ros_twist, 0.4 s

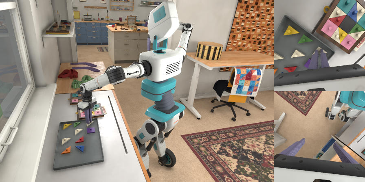R 390 -326 381, 0 0 -100, 0 100 0, 128. L 198 553 28, 0 0 -100, 27 -96 0, 11. Base. Camera -742 1094 786, 61 -66 -44, -71 -70 5

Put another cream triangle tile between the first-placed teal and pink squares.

right_twist: {linear: {x: 0.000, y: 0.000, z: 0.000}, angular: {x: 0.00, y: 0.00, z: 0.00}}
right_gripper: {position: 0.128}
left_twist: {linear: {x: 0.002, y: -0.001, z: 0.037}, angular: {x: 0.00, y: 0.00, z: 0.00}}
left_gripper: {position: 0.000}
cmd_vel: {linear: {x: 0.000, y: 0.000}, angular: {z: 0.000}}
